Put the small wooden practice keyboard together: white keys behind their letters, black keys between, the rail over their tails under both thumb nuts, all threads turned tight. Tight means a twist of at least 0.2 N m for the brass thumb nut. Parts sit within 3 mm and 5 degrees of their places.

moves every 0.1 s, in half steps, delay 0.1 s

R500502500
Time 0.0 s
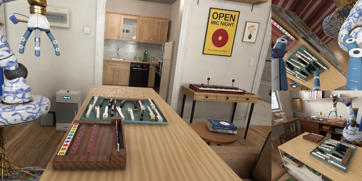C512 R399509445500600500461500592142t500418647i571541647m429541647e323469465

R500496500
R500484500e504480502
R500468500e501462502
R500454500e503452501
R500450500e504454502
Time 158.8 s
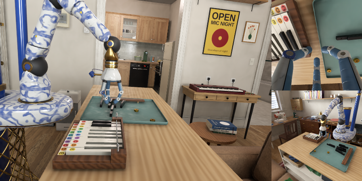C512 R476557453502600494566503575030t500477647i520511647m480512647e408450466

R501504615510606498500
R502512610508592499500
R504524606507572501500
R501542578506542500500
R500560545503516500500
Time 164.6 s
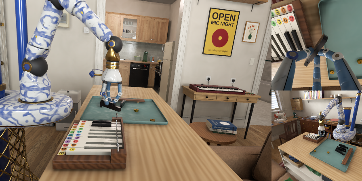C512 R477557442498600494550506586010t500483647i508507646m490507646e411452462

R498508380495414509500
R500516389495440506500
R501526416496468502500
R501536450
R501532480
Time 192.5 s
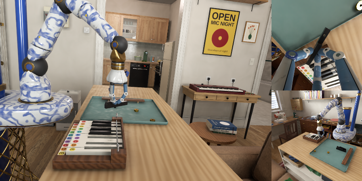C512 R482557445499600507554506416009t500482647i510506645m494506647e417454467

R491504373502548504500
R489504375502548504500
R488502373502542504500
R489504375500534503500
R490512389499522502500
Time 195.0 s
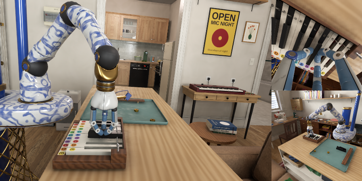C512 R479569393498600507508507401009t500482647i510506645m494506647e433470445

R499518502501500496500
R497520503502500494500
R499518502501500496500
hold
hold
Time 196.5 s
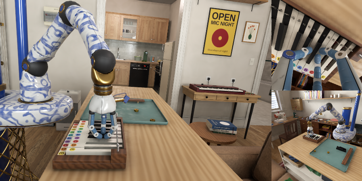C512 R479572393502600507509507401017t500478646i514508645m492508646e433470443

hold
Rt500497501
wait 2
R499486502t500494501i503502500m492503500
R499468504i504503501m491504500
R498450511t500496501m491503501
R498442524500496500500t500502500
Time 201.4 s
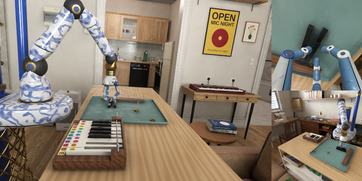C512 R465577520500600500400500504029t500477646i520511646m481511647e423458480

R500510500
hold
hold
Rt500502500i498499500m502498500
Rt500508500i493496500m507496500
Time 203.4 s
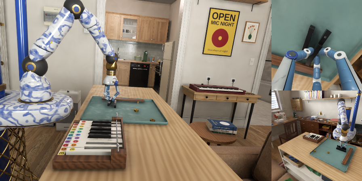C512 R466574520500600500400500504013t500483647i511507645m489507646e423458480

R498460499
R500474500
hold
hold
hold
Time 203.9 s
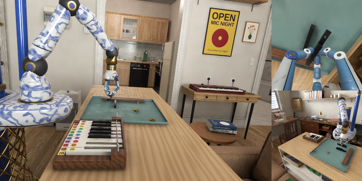C512 R466568520500600500400500504012t500483647i510508645m490508644e418455478

R500484497
R502466489
R504454459500506500500
R506456426500518500500
R509472397500544500500
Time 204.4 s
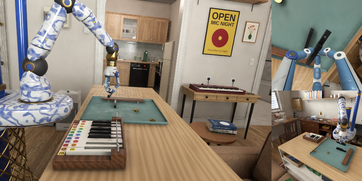C512 R467560514500600500400500507012t500483647i510508645m490508644e414453476

R511490386502572501500
R512500394503590503500
R509502404503600503500
R508502412500602503500
R509502416500602503500
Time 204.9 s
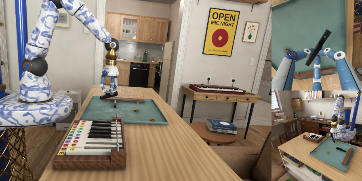C512 R470557487500600503431498572012t500483647i510508645m490508644e405449470

R508504417502602504500
R508504417502602504500
R508502417502602504500
R508502417500602506500
R507502416500602506500
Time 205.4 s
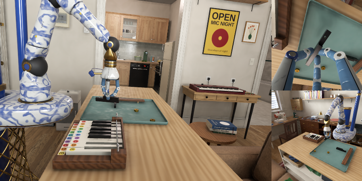C512 R472557465499600505518495598012t500483647i510508645m490508644e405449466

R508502417500602506500
R508502417502602507500
R508502417502602507500
R509504416500602506500
R508502417501602508500
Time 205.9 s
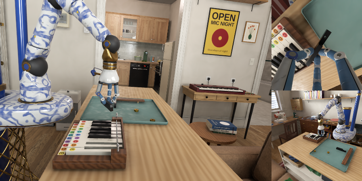C512 R475557443499600508590498544012t500483647i510508645m490508644e410452461

R508502417501602508500
R508502417501602508500
R508502417501600508500
R507502416501602508500e534522485
R507504416499602510500
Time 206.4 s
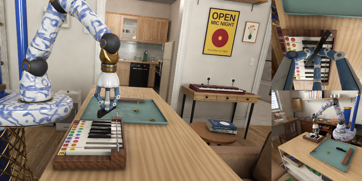C512 R477557423498599511592505462012t500483647i510508645m490508644e418456455

R508502414501602511500
R510502400501598511500
R510504387499588510500
R510514390499562507500
R509522404500536503500
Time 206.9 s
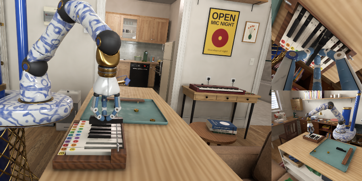C512 R480557395498599513521513403012t500483647i510508645m490508644e430467447

R507532437497516500500
R503534469
R501524490498498499500
hold
hold
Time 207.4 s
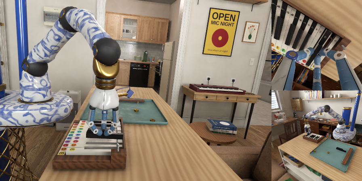C512 R481564383498599513511513401012t500483647i510508645m490508644e436476437

R500502503498500499500
hold
R500502500
hold
R500506500500498500500
R500508503
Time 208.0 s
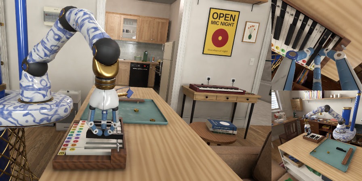C512 R481564384499599513511513401012t500483647i510508645m490508644e435476437

R500508503
R500508500
R500510500
R500512500
R499514502
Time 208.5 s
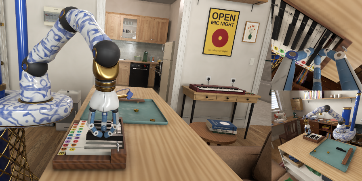C512 R481566384499599513512513401012t500483647i510508645m490508644e436477437

R500514500
R500514500
R500516500
R498518499501500498500
R498518499501500496500
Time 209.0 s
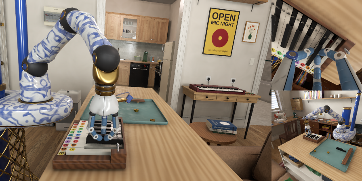C512 R481569384499599513512513402012t500483647i510508645m490508644e437478437

R497518500500500494500
R497516500500498494500
R499510502
hold
hold
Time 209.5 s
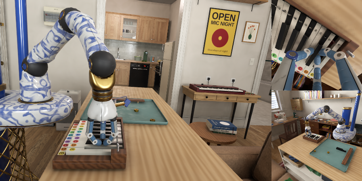C512 R481573384502599513513513402012t500483647i510508645m490508644e436478435

hold
Rt500505498
Rt500503498i500498499m500498499
Rt500500499i504500501m496500501
Rt500497500i507502502m493502502
Ri507502502m493502502
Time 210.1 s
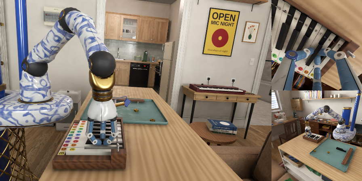C512 R481573384502599513513513402013t500483646i511508645m490508644e436477436

Rt500498500i506502501m493502502
Ri504502501m494502502
Ri503501501m495502502
Ri501500500m495502502
Rm495503502
Ri499500500
R500502500t500498500i501501500m493504502
R500488500m492505502
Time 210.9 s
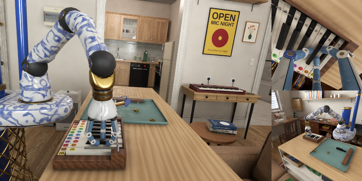C512 R481572384502599513513513402024t500480646i518510646m483509646e436477436

R500472500
R499454507m499501500
R500444518m503499499
R499448550500496500500m504498499
R498460582500492500500
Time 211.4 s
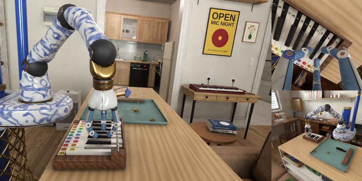C512 R481563386503599513513512402031t500478646i519511647m477513647e433473438

R497478611498480499500
R496492624497468497500
R497500629497458497500
R498502631497452497500
R498502631495448496500
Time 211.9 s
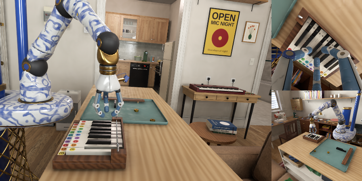C512 R480557413502599511534509407029t500478646i519511647m480512647e424460455

R497502632495446496500
R497502632497446497500
R498502631496446499500
R500502629496446499500
R498502631496448499500
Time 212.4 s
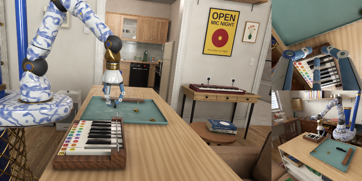C512 R479557448501600507574503433029t500478646i519511647m480512647e413452467

R497502629496448499500
R498502628498448499500
R498502628497448500500
R498502631497448500500
R497502629497454500500
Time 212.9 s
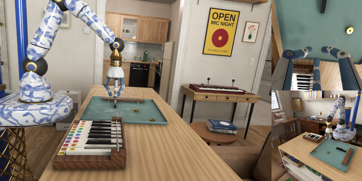C512 R478557482500600502597500476029t500478646i519511647m480512647e410451476

R497504626497462500500
R497514619500472500500
R499528602500484500500
R499546568501492498500
R500560540
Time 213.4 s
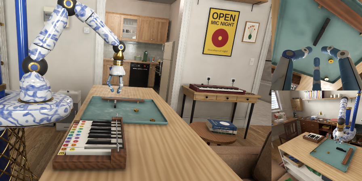C512 R477560514500600499600500506029t500478646i519511647m480512647e414455486

R500558516503500500500
R499546504
R498526499
hold
hold
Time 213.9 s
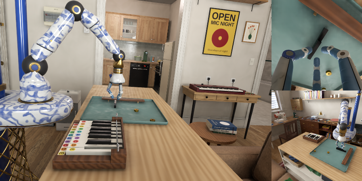C512 R476572519500600500600500508029t500478646i519511647m480512647e420459491

hold
R501506498
R503512500498498499500
R503522500
R501530498
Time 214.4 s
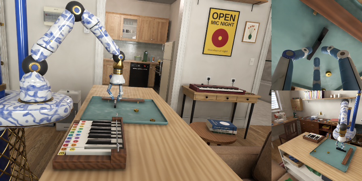C512 R477573519500600500600500508029t500478646i519511647m480512647e421459491

R500528497
R498518499
R499510502
hold
hold
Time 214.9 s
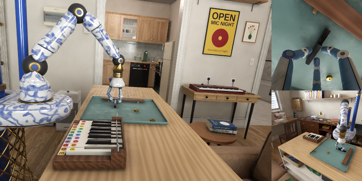C512 R477578519500600500600500508029t500478646i519511647m480512647e423461492

Rt500502500i498499500m503498500
Rt500505500i496498500m505497500
Ri496498500
Rt500505500i496498500m505497500
Rt500505500i496498500m505497500
Rt500499500i496497500m505497500
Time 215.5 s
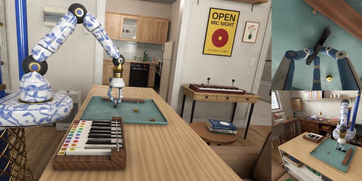C512 R477578519501600500600500508020t500482647i516509647m485509647e423461492

Rt500502499i498498499m503498498
Rt500505497i495496497m505496496
Rt500508496i495496496m505496496
R498496499t500507498i494496497m506496497
R498488499t500506498
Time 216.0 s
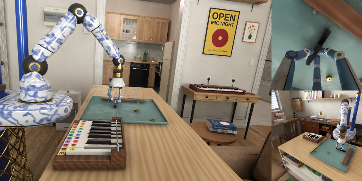C512 R477578519501600500600500508013t500483646i512508646m489508646e423461492

R501478498t500506498i496496498
R503468500i498497498m503495498
R500462500
R500460500
R500474500
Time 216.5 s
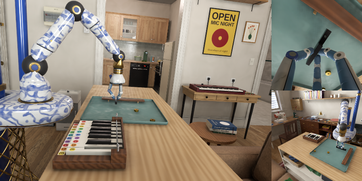C512 R477571519501600500600499508011t500483647i510507645m491507645e420459490

hold
Ri499496499m501495498
hold
R500498500
R500484497i497497498m503496498
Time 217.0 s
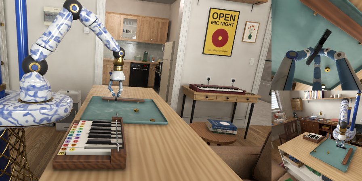C512 R477567519501600500600499508012t500483647i511507645m491507645e418457490

R499468489
R500458460500502500500
R503456429502506501500
R504470398500514503500
R503490381500524503500
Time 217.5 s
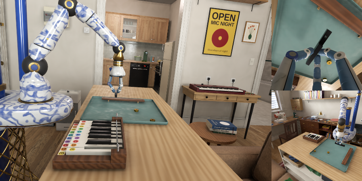C512 R477559511501600500600499507011t500483647i510508645m491507645e413454484

R503502374502536501500
R503502374503544503500
R502502372502548504500
R502502375502550504500
R503502374500550503500
